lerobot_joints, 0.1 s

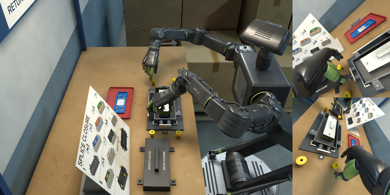R joints 88 50 -71 86 108 -77 -35, 521 -204 71, 0 0 -100, 33 94 0, 38, tips 15 11 124, 15 83 125, 7 44 74, -10 40 66, -21 39 60. L joints 127 44 -109 115 81 -72 74, 480 148 110, 0 0 -100, -100 0 0, 61, tips 15 -8 124, 24 -85 125, 7 -85 125, -10 -40 66, -21 -39 59. Torso joints 241. Base. Camera 491 1135 996, 4 -78 -63, -100 -3 -2
{"right_j1.pos": 88.3, "right_j2.pos": 50.2, "right_j3.pos": -70.8, "right_j4.pos": 85.9, "right_j5.pos": 108.2, "right_j6.pos": -76.9, "right_j7.pos": -34.6, "right_grip.pos": 39, "right_thumb_x.pos": 14.7, "right_thumb_y.pos": 10.6, "right_thumb_z.pos": 124.2, "right_index_x.pos": 14.8, "right_index_y.pos": 82.5, "right_index_z.pos": 125.3, "right_middle_x.pos": 6.5, "right_middle_y.pos": 43.7, "right_middle_z.pos": 74.4, "right_ring_x.pos": -9.8, "right_ring_y.pos": 40.0, "right_ring_z.pos": 65.8, "right_little_x.pos": -21.5, "right_little_y.pos": 38.6, "right_little_z.pos": 59.7, "left_j1.pos": 126.6, "left_j2.pos": 43.5, "left_j3.pos": -109.4, "left_j4.pos": 115.4, "left_j5.pos": 80.7, "left_j6.pos": -72.4, "left_j7.pos": 73.5, "left_grip.pos": 64, "left_thumb_x.pos": 15.2, "left_thumb_y.pos": -8.4, "left_thumb_z.pos": 124.5, "left_index_x.pos": 23.7, "left_index_y.pos": -84.6, "left_index_z.pos": 125.3, "left_middle_x.pos": 6.7, "left_middle_y.pos": -85.1, "left_middle_z.pos": 125.4, "left_ring_x.pos": -9.7, "left_ring_y.pos": -40.0, "left_ring_z.pos": 66.1, "left_little_x.pos": -21.4, "left_little_y.pos": -39.1, "left_little_z.pos": 59.3, "t1.pos": 240.8, "forward.pos": 0.0, "left.pos": 0.0, "turn_left.pos": 0.0}

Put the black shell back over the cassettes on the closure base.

{"right_j1.pos": 88.3, "right_j2.pos": 50.2, "right_j3.pos": -70.8, "right_j4.pos": 85.9, "right_j5.pos": 108.2, "right_j6.pos": -76.9, "right_j7.pos": -34.6, "right_grip.pos": 39, "right_thumb_x.pos": 14.8, "right_thumb_y.pos": 10.0, "right_thumb_z.pos": 124.2, "right_index_x.pos": 14.8, "right_index_y.pos": 82.4, "right_index_z.pos": 125.3, "right_middle_x.pos": 6.5, "right_middle_y.pos": 43.7, "right_middle_z.pos": 73.7, "right_ring_x.pos": -9.8, "right_ring_y.pos": 39.9, "right_ring_z.pos": 65.7, "right_little_x.pos": -21.2, "right_little_y.pos": 38.6, "right_little_z.pos": 59.8, "left_j1.pos": 126.7, "left_j2.pos": 52.1, "left_j3.pos": -110.5, "left_j4.pos": 115.7, "left_j5.pos": 80.2, "left_j6.pos": -71.5, "left_j7.pos": 65.5, "left_grip.pos": 64, "left_thumb_x.pos": 15.4, "left_thumb_y.pos": -8.0, "left_thumb_z.pos": 124.5, "left_index_x.pos": 23.7, "left_index_y.pos": -84.8, "left_index_z.pos": 125.3, "left_middle_x.pos": 6.8, "left_middle_y.pos": -85.7, "left_middle_z.pos": 125.3, "left_ring_x.pos": -9.8, "left_ring_y.pos": -40.1, "left_ring_z.pos": 65.9, "left_little_x.pos": -20.9, "left_little_y.pos": -39.1, "left_little_z.pos": 59.1, "t1.pos": 240.9, "forward.pos": 0.0, "left.pos": 0.0, "turn_left.pos": 0.0}
